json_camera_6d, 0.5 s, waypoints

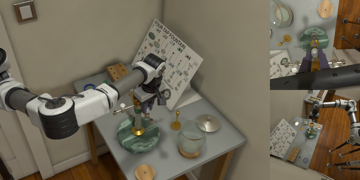R 45 70 1137, -7 67 74, -78 42 -46, 19. Base. Camera 1063, 0 -74 -67
{"arm": {"position": [0.045, 0.070, 1.137], "rotation": [0.620, 0.608, -0.496, -0.782, 0.424, -0.457], "gripper": 0.019}, "base": [0.000, 0.000, 0.000]}

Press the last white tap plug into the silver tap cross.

{"arm": {"position": [0.045, 0.081, 1.146], "rotation": [0.627, 0.604, -0.492, -0.776, 0.429, -0.462], "gripper": 0.000}, "base": [0.000, 0.000, 0.000]}
